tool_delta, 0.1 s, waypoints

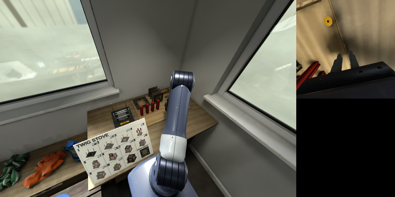R 193 746 570, -1 100 0, 44 0 -90, 24. Base. Camera 813, 0 69 73, 100 0 0

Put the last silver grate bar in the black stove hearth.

R500500526500500500500 B500499500
